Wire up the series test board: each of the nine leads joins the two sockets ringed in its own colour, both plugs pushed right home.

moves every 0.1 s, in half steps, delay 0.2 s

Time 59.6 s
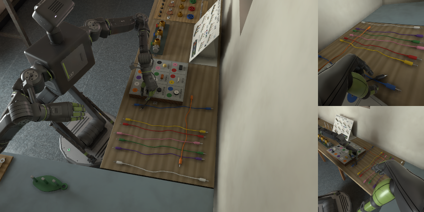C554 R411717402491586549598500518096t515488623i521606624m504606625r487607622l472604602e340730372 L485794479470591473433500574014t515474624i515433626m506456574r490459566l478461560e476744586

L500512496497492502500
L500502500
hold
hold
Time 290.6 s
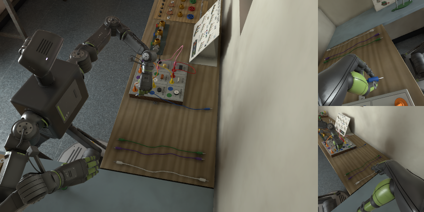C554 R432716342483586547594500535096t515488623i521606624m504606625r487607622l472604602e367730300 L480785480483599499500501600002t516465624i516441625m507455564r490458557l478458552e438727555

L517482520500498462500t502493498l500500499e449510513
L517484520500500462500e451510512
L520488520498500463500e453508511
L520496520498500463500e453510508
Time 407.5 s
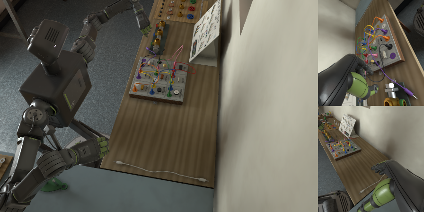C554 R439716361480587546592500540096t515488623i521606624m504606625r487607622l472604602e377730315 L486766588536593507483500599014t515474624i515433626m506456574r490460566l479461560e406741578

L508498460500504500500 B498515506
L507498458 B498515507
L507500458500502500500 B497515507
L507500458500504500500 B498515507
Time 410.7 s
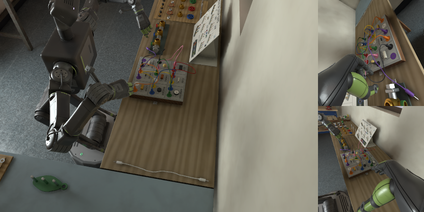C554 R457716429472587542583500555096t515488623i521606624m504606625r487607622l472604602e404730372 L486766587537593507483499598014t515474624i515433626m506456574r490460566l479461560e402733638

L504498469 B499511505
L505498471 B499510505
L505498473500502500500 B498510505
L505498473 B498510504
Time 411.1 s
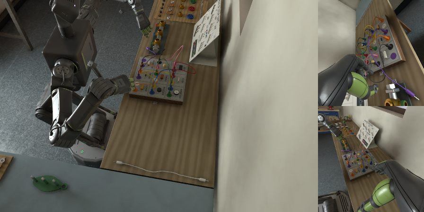C554 R458716435472587541582500557096t515488623i521606624m504606625r487607622l472604602e406730378 L486766587537593507483500599014t515474624i515433626m506456574r490460566l479461560e403731644

L502498477500502500500 B499509504
L503498479 B499508504
L503498479 B499507503
L503498482 B499506503
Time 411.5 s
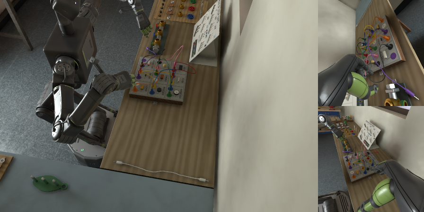C554 R459716440471587541582500558096t515488623i521606624m504606625r487607622l472604602e408730383 L486766587537593507483500599014t515474624i515433626m506456574r490460566l479461560e406729648

L501498483500502500500 B499506503
L500500486 B499505502
L502500489 B500505502
L501498490 B500504502
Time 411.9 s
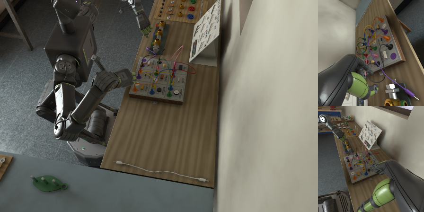C554 R460717444471587541581500558096t515488623i521606624m504606625r487607622l472604602e409730386 L486766587537593507483500599014t515474624i515433626m506456574r490460566l479461560e407727651

L502498492 B499503501
L500498493 B499502501
hold
L498498497500502500500 B500501501
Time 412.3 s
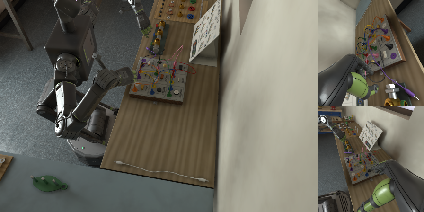C554 R460716446471587541581500559096t515488623i521606624m504606625r487607622l472604602e410730388 L486766587537593507482500598014t515474624i515433626m506456574r490460566l479461560e409727653

hold
hold
hold
hold
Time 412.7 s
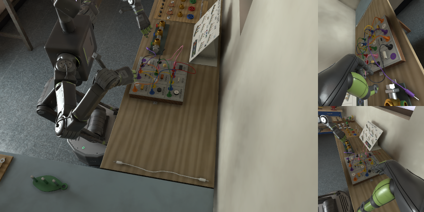C554 R460716446471587541581500559096t515488623i521606624m504606625r487607622l472604602e410730388 L486766587537593507483500599014t515474624i515433626m506456574r490460566l479461560e409726653

L496500509500510512500i499501500
L493504519502520522500t500495499i500506498
L495508522502524525500t500499500i500502499
L497510518504524526500t501495499i501505499m500500499r500500499l500500499
L498512515506524525500t501491498i501509498m500500497r500500497l500500497
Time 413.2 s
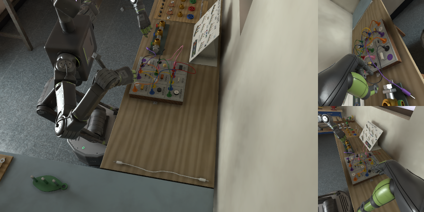C554 R460716446471587541581500559096t515488623i521606624m504606625r487607622l472604602e410730388 L485766589529596505491498600012t515473624i515435625m506456574r490460566l479461560e411725653

L497514514506524525500t502486496i502513496l501500497
L496516512509524525500t500504501i499494501m500500502r500500501l500500501
L496518509511524524500m500500502l500500502
L500520507511526521500m500500502
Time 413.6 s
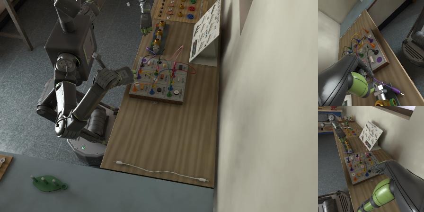C554 R460716446471587541581500559096t515488623i521606624m504606625r487607622l472604602e410730388 L484769593511599504510495599000t516463622i517445623m506456571r490460563l479461557e420722651

L500520507514526522500r500500501
L500520504516524521500
L499520503515524519500e552484470
L499520503516524518500e549490469
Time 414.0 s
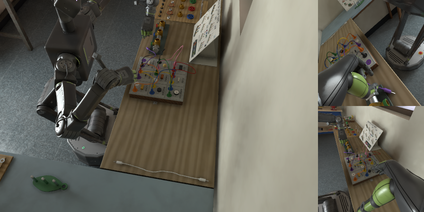C554 R460717446471587541581500559096t515488623i521606624m504606625r487607622l472604602e410730388 L483774595495599512530490595011t515471624i515435625m506456574r490460566l478461559e432720646

L499520503518526517500e550496466
L498522501518526517500e549498465
L498522501519526514500e546500464
L498522501520526513500e544498461
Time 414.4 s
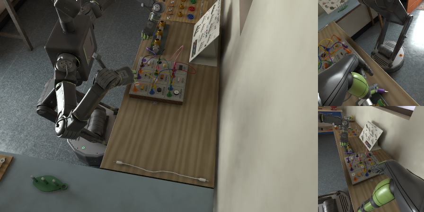C554 R460716446471587541581500559096t515488623i521606624m504606625r487607622l472604602e410730388 L483779596484595526550485585011t515472624i515434625m506456574r490460566l478461559e444718639

L497522499520526513500
L499518498519524512500
L499518498518520510500
L498524501513514506500
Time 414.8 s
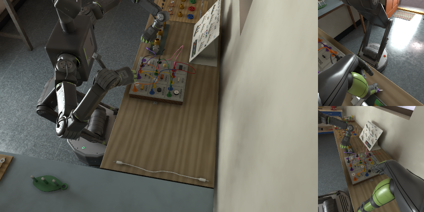C554 R460717446471587541581500559096t515488623i521606624m504606625r487607622l472604602e410731388 L483784597480588543567481571011t515472624i515434625m506456574r490460566l478461559e454718631

L499530503507510503500
L499538506503506501500
L500542504
L500536504
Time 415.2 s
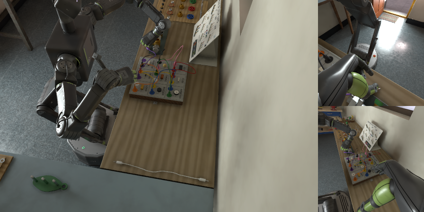C554 R460717446471586541581500559096t515488623i521606624m504606625r487607622l472604602e410731388 L483789597481582554577478560011t515472624i515434625m506456574r490460566l478461559e459720625

L499526503
L498514501
hold
hold
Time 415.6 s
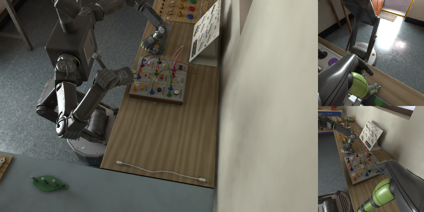C554 R460717446471587541581500559096t515488623i521606624m504606625r487607622l472604602e410731388 L484797598482582554577478560011t515472624i515434625m506456574r490460566l478461559e460724624

hold
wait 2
L497498502
hold
hold
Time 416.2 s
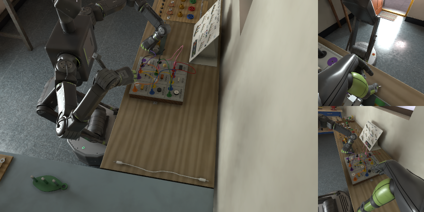C554 R460717446471586541581500559096t515488623i521606624m504606625r487607622l472604602e410731388 L484798598482582554577478560011t515472624i515434625m506456574r490460566l478461559e460725624

hold
L504504502497502499500
L511512502496506498500
L515518505495508496500
L517518504493508497500e508504490
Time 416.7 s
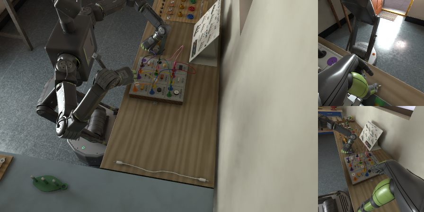C554 R460717446471586541581500559096t515488623i521606624m504606625r487607622l472604602e410731388 L484799598483583553578478559011t515472624i515434625m506456574r490460566l478461559e460725624

L511516502494506499500
L506512501496504498500
L501506502
hold
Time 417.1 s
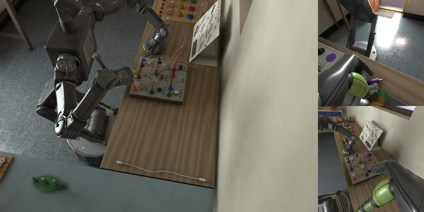C554 R460717446471586541581500559096t515488623i521606624m504606625r487607622l472604602e410730388 L488803598487585551580479556011t515472624i515434625m506456574r490460566l478461559e462726623

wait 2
L498504501500502500500
L497510502
L497512502
L498510501
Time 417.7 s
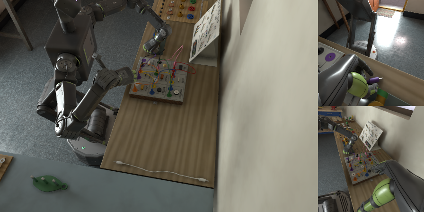C554 R460717446471586541581500559096t515488623i521606624m504606625r487607622l472604602e410730388 L488804599488585551581479555011t515472624i515434625m506456574r490460566l478461559e462727622

hold
Li499500500
Li499500501
Lt499499501
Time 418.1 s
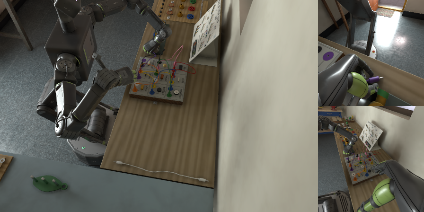C554 R460716446471586541581500559096t515488623i521606624m504606625r487607622l472604602e410730388 L488806599488585551581479555012t516472624i516435625m506456574r490460566l478461559e462728622

Lt499496500i500503500
L499500503t499495500i500505500
L498500504t499494500i500505500
Lt499494500i501505500
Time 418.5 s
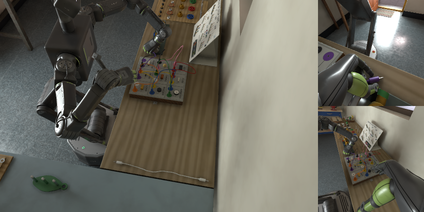C554 R460717446471586541581500559096t515488623i521606624m504606625r487607622l472604602e410730388 L488806598488585551581479555010t516472625i515436626m506456574r490460566l478461559e462728622

Lt499493499i501505500
L497500502t499492499i501505500
L497500502t499494498i500503499
Lt499489497i501508497m500500499r500500499
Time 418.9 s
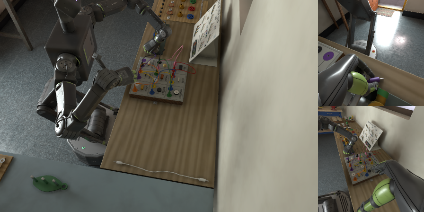C554 R460717446471586541581500559096t515488623i521606624m504606625r487607622l472604602e410730388 L488805599488585551581478555004t516468625i516442626m506456574r490460566l478461559e462728622

Lt500485496i502513496m500500497r500500497l501500497
L496498500t500484495i502513495
L496494500m500500497r500500497
L496488500m500500497r500500497l501499498
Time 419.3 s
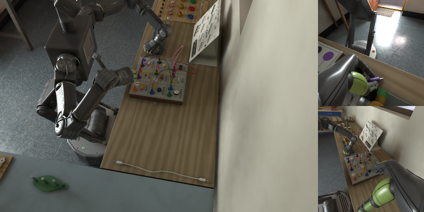C554 R460717446471586541581500559096t515488623i521606624m504606625r487607622l472604602e410730388 L488805599488585551581478555002t517466625i516443626m506456573r490460565l479461558e462728622

L493482500t500489497i502510497m500500497l501499498
L492478498t500492498i501507498m500500497r500500497l500500498
L492476498m500500497r500499498l500499498
L494482499
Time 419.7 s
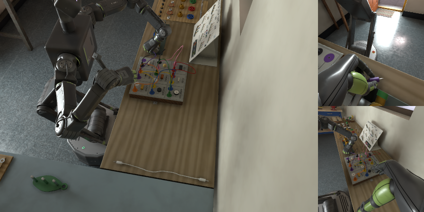C554 R460717446471586541581500559096t515488623i521606624m504606625r487607622l472604602e410730388 L487803599488585551581479555001t515465625i516442626m506456569r490460561l479460555e461726624

Ll500499500
hold
hold
L497480502492498495500t501490497i502509497
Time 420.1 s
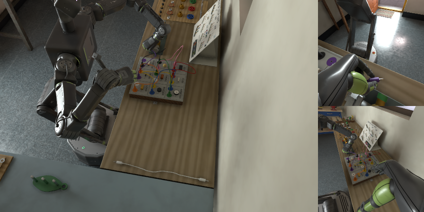C554 R460717446471586541581500559096t515488623i521606624m504606625r487607622l472604602e410730388 L486800598488585551581479555002t515466625i516442626m506456566r490459559l479459553e460725624

L495460503483496492500t501489497i502510497m500500499r499499499l500500499e473478532
L492444505475494490500e460470542
L489436505471494488500m500499498r500499498
L488432503467494485500
